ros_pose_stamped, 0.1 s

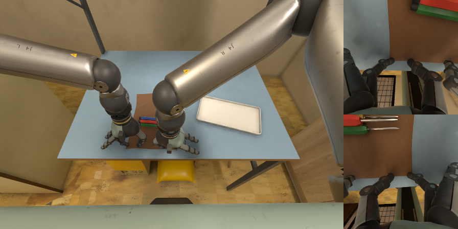R 367 5 19, 8 1 -100, -5 -100 -2, 28, tips 0 -24 145, 23 101 131, 0 22 146, -23 101 130. L 378 149 22, -13 -2 -99, -4 -100 2, 28, tips 0 24 145, 23 -103 129, 0 -22 147, -23 -103 129. Base. Camera 127 0 577, 57 -1 -82, -1 -100 0
right_pose: {position: {x: 0.3673, y: 0.0047, z: 0.0194}, orientation: {x: -0.999, y: 0.024, z: -0.042, w: 0.008}}
right_gripper: {position: 0.0281}
right_thumb: {thumb_x: 0.0000, thumb_y: -0.0240, thumb_z: 0.1449}
right_index: {index_x: 0.0230, index_y: 0.1007, index_z: 0.1309}
right_middle: {middle_x: 0.0000, middle_y: 0.0218, middle_z: 0.1464}
right_ring: {ring_x: -0.0230, ring_y: 0.1013, ring_z: 0.1304}
left_pose: {position: {x: 0.3775, y: 0.1486, z: 0.0219}, orientation: {x: 0.998, y: -0.021, z: -0.064, w: 0.011}}
left_gripper: {position: 0.0279}
left_thumb: {thumb_x: 0.0000, thumb_y: 0.0239, thumb_z: 0.1448}
left_index: {index_x: 0.0230, index_y: -0.1029, index_z: 0.1289}
left_middle: {middle_x: 0.0000, middle_y: -0.0216, middle_z: 0.1466}
left_ring: {ring_x: -0.0230, ring_y: -0.1029, ring_z: 0.1289}
base: {forward: 0.0000, left: 0.0000, turn_left: 0.000}

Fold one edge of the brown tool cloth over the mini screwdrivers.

right_pose: {position: {x: 0.3672, y: 0.0046, z: 0.0190}, orientation: {x: -0.999, y: 0.024, z: -0.041, w: 0.008}}
right_thumb: {thumb_x: 0.0000, thumb_y: -0.0236, thumb_z: 0.1448}
right_index: {index_x: 0.0230, index_y: 0.1035, index_z: 0.1282}
right_middle: {middle_x: 0.0000, middle_y: 0.0216, middle_z: 0.1468}
right_ring: {ring_x: -0.0230, ring_y: 0.1033, ring_z: 0.1291}
left_pose: {position: {x: 0.3775, y: 0.1486, z: 0.0211}, orientation: {x: 0.998, y: -0.021, z: -0.064, w: 0.011}}
left_gripper: {position: 0.0285}
left_thumb: {thumb_x: 0.0000, thumb_y: 0.0241, thumb_z: 0.1450}
left_index: {index_x: 0.0230, index_y: -0.1031, index_z: 0.1292}
left_middle: {middle_x: 0.0000, middle_y: -0.0220, middle_z: 0.1458}
left_ring: {ring_x: -0.0230, ring_y: -0.1031, ring_z: 0.1292}
base: {forward: 0.0000, left: 0.0001, turn_left: 0.000}
